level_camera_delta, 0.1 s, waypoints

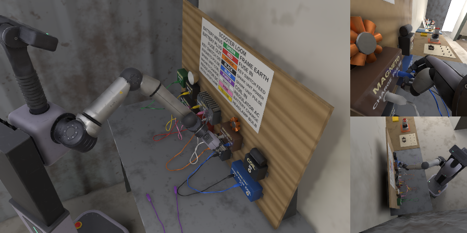R 213 869 823, 70 69 19, 27 -1 -96, 2, tips 12 28 91, 16 46 92, 5 38 52, -8 37 46. Base. Camera 1062, 0 65 76, 100 0 0

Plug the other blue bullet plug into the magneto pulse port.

R500500500500500501498t502506496i501499496m500498506r500498506 B500500500
